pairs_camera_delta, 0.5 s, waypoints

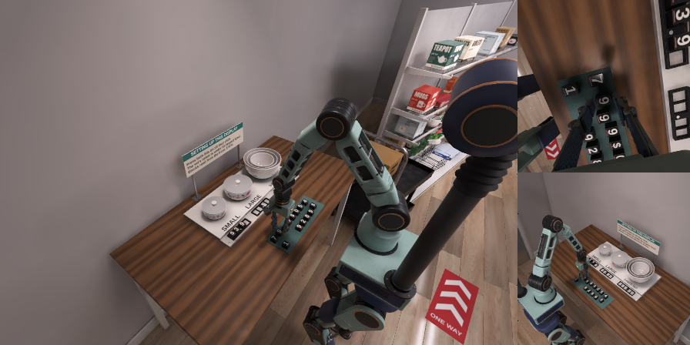R 96 255 1122, 0 78 62, -81 -37 46, 41. Base. Camera 944, 1 -78 -62

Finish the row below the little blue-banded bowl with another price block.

position x=+0 y=+9 z=+7 rotation rx=-0.1 ry=+0.2 rz=+0.5 grip=-16 | base forward=+0 left=+0 turn_left=+0.0
